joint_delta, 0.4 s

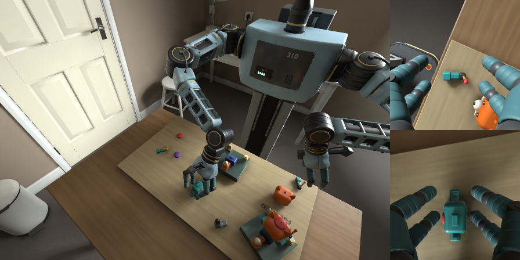R joints 88 16 -112 86 -120 66 2, 566 -51 53, 45 -9 -89, -18 -98 0, 41, tips 19 -30 131, 19 27 130, -19 28 130, -19 -28 130. L joints 70 64 -86 136 -104 107 94, 300 266 102, -14 33 -93, 92 38 0, 64, tips 19 40 131, 19 -40 131, -19 -40 131, -19 40 131. Torso joints 674. Base. Camera 814 119 650, -58 -41 -71, -58 81 1

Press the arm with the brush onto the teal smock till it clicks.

R497500498499496498502506t500498500i500504501m500504500r500497501 L500500500500500500500501t500500500i500499500m500500500r500500500 B500500500
